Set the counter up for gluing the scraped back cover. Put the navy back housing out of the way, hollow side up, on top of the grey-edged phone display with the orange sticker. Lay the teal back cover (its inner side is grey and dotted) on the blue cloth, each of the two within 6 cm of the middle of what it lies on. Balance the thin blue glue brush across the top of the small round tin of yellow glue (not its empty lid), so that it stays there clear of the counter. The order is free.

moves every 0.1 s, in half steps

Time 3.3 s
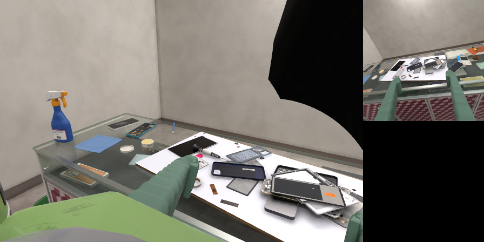C521 R517540293538547580588509453140e445421261

R500500500500500500460
R503504511499500502460
R508508526496500507460
R516516548493502512500
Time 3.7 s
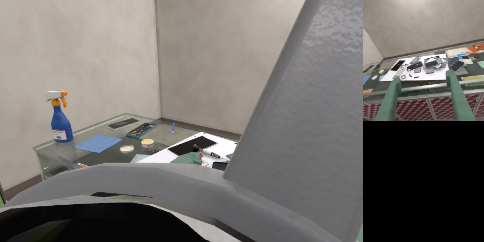C521 R518542297537549579587511452138e446421263

R522524570491502516500
R527528585488502516460
R532530592486504517461
R531532594484504516500
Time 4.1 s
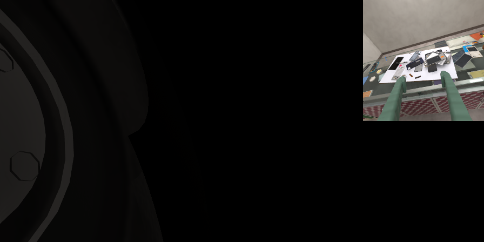C521 R525548316531561573584518450105e451418277

R531532594483504513500
R531532594482504511500
R531530594483504509500
R531530594484506507500
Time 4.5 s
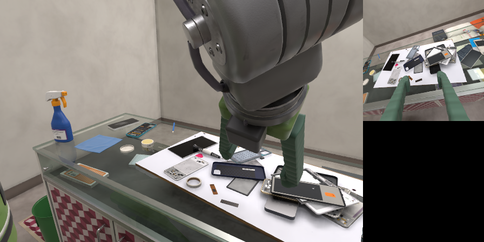C521 R532555337526572564582519445088e457416295

R532532592484508507500
R531532594485508505500
R531530594485508503500
R532530592486510501500
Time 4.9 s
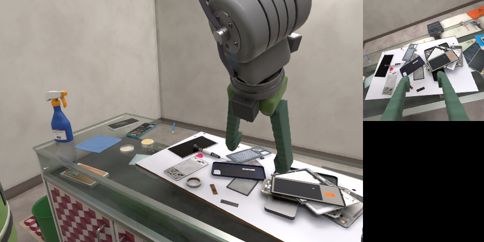C521 R539563358526580553577516439088e461417312

R534530593488512497500
R533532595488512497500
R533530595490512497500
R533528595491514495500
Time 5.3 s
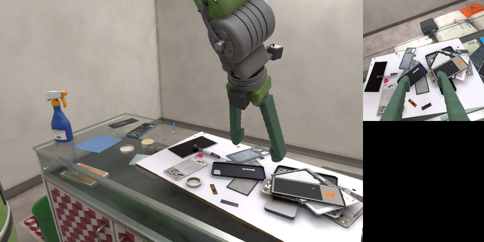C521 R546570380531584544572509431088e463422330

R534530593492516493500
R534530593493516492500
R535530594493518492500
R535528594496518491500
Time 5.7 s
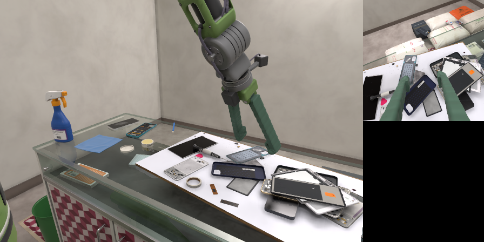C521 R554577401540585534562502422088e464430347

R536528597497518489500
R536526593498520487500
R537524588500518488500
R534516573502514489500
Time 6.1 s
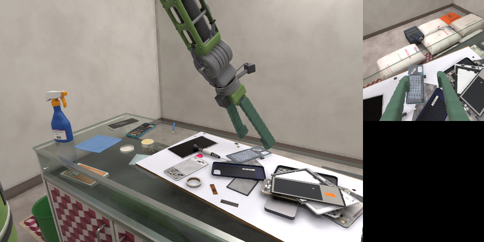C521 R560583420551582527551497414088e464442363

R526510550502512492500
R517504531
R510500515502502497500
hold
